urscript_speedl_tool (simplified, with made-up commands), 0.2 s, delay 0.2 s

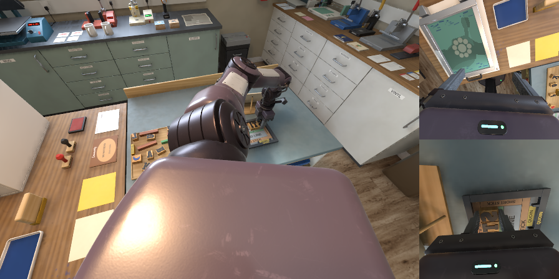R 278 674 610, 0 100 0, 28 0 -96, 41. L -459 391 -107, 0 100 0, 9 0 100, 110. Base. Head -85 53. Camera 1562, 0 80 60, 100 0 0

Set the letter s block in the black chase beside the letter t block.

right: speedl(in_tool([0.002, -0.001, -0.019, 0.00, 0.00, 0.00]), a=5)
right: rq_move(125)
left: speedl(in_tool([0.000, 0.000, 0.000, 0.00, 0.00, 0.00]), a=5)
left: rq_move(0)
set_base([0.000, 0.000, 0.00])
set_head([0.00, 0.00])
